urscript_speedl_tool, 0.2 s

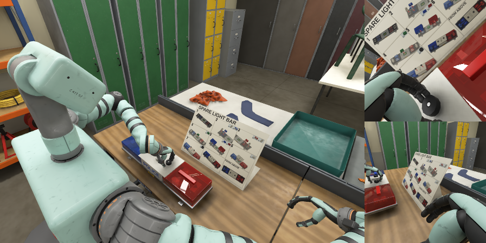R 357 591 321, -70 71 4, 6 0 100, 49, tips 12 8 105, 18 70 106, 3 70 105. L -79 699 646, 0 100 -1, -63 -1 -77, 40, tips 13 -13 104, 18 -65 105, 4 -65 105. Base. Camera 806, -1 57 82, 100 1 0

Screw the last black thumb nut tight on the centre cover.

speedl(in_tool([-0.002, -0.001, 0.000, 0.00, 0.00, 0.00]), a=5) # right
rq_move(100) # right
set_thumb([0.000, 0.000, 0.000]) # right
set_index([0.000, 0.000, 0.000]) # right
set_middle([0.000, 0.000, 0.000]) # right
speedl(in_tool([0.004, -0.011, 0.005, 0.04, -0.04, -0.01]), a=5) # left
rq_move(153) # left
set_thumb([0.000, -0.005, 0.000]) # left
set_index([0.000, 0.012, 0.000]) # left
set_middle([0.000, 0.012, 0.000]) # left
set_base([0.000, 0.000, 0.00])
